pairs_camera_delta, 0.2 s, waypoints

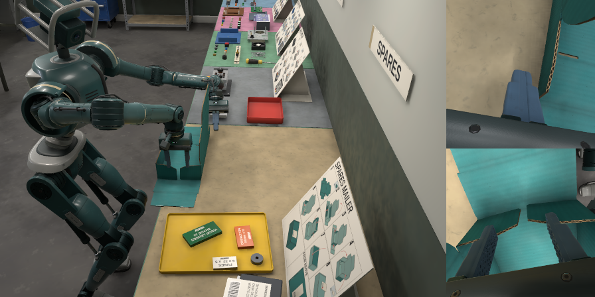R -164 56 1508, 3 84 54, -100 -1 8, 58. L -31 -90 1798, 1 97 -24, -100 2 5, 0. Base. Camera 944, 0 -84 -54

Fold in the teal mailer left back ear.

R: position x=-1 y=+9 z=+4 rotation rx=-0.3 ry=-0.4 rz=+0.7 grip=+2 | L: position x=-29 y=+3 z=+0 rotation rx=-1.0 ry=-1.2 rz=-4.6 | base forward=+0 left=+1 turn_left=+0.0
